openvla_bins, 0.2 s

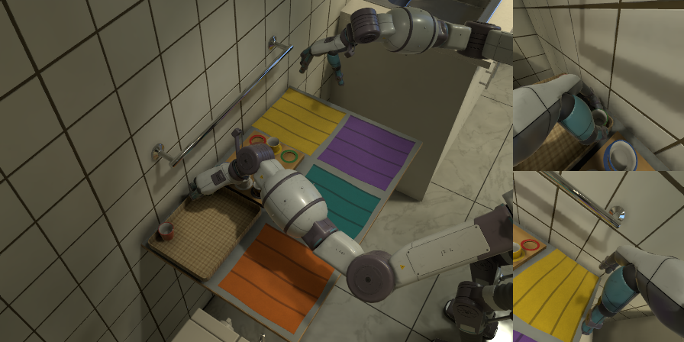R 224 -331 1688, 2 63 78, -85 -40 34, 119, tips 21 -14 152, 30 130 154, 6 130 155. L -156 44 1554, -20 20 96, 85 -44 27, 37, tips 22 -27 153, 30 -86 154, 6 -85 154. Base. Camera 1278, -2 -63 -78

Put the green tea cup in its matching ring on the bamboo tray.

128 128 128 128 128 128 255 128 128 128 128 128 128 128 128 128 128 127 126 128 128 128 49 128 128 128 128 128 128 128 128 128 128 128 128
